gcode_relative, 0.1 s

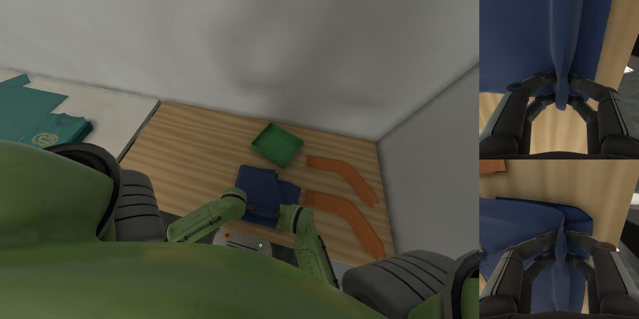R 253 -134 58, 20 0 -98, -98 0 -20, 4, tips 18 -7 144, 18 12 145, -18 11 145, -18 -11 145. L 255 65 58, 21 -1 -98, -98 -1 -21, 3, tips 18 12 144, 18 -7 145, -18 -8 144, -18 11 145. Base. Camera 94 17 792, 47 12 -88, 26 -97 0

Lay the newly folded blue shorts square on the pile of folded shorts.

T1 G91 G1 X0.0 Y0.0 Z0.0 A0.0 B0.0 C0.0 S0.0
T2 G91 G1 X0.0 Y0.0 Z0.0 A0.0 B0.0 C0.0 S0.0
